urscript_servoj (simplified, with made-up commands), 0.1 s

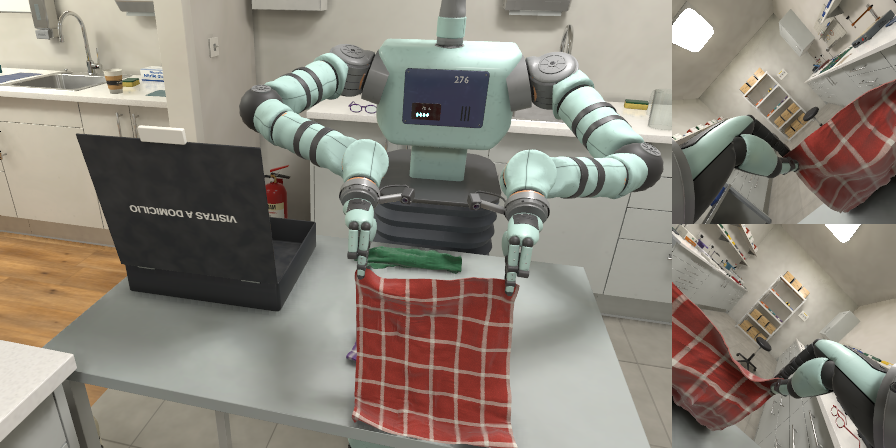R joints 76 44 -76 91 35 -68 108, 652 -101 206, 47 8 -88, 88 -1 47, 0, tips 12 35 105, 14 47 106, 6 37 54. L joints 60 39 -51 91 32 -71 87, 653 114 207, 47 -7 -88, -88 1 -47, 0, tips 13 -33 105, 14 -45 106, 6 -37 54. Torso joints 312. Base. Camera 1310 -8 598, -89 -18 -43, -20 98 1
right: servoj([1.3339, 0.7728, -1.3220, 1.5813, 0.6161, -1.1792, 1.8799])
right: rq_move(255)
right: set_thumb([0.012, 0.035, 0.105])
right: set_index([0.014, 0.047, 0.106])
right: set_middle([0.006, 0.037, 0.054])
left: servoj([1.0539, 0.6757, -0.8956, 1.5814, 0.5519, -1.2309, 1.5223])
left: rq_move(255)
left: set_thumb([0.013, -0.033, 0.105])
left: set_index([0.014, -0.045, 0.106])
left: set_middle([0.006, -0.037, 0.054])
set_torso([0.312])
set_base([0.000, 0.000, 0.0000])

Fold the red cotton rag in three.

right: servoj([1.3056, 0.7864, -1.3226, 1.6397, 0.5973, -1.2210, 1.9187])
right: set_thumb([0.013, 0.045, 0.102])
right: set_index([0.015, 0.035, 0.102])
left: servoj([1.0208, 0.6886, -0.9022, 1.6357, 0.5335, -1.2571, 1.5554])
left: set_thumb([0.013, -0.042, 0.103])
left: set_index([0.016, -0.034, 0.102])
left: set_middle([0.006, -0.037, 0.055])
